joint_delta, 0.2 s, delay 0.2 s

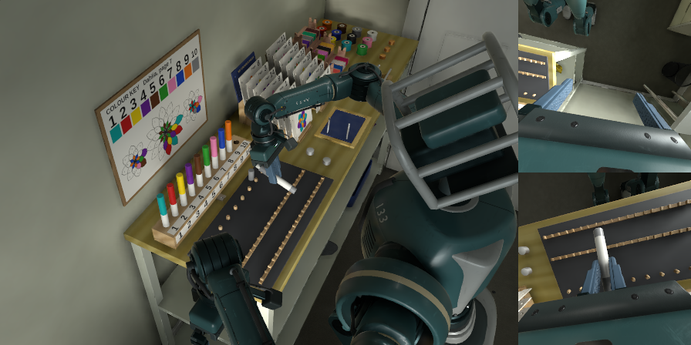R joints 90 38 -90 94 -78 97 -124, 442 -163 116, -24 1 -97, 0 100 1, 17. L joints 9 111 13 127 120 -94 39, 295 343 259, 0 0 -100, 0 100 0, 110. Torso joints 352. Base. Camera 61 661 1022, 33 -63 -70, -88 -47 0

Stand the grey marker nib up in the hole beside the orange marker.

R519629490572252312452483 L500501501499501499499500 T499 B500500500
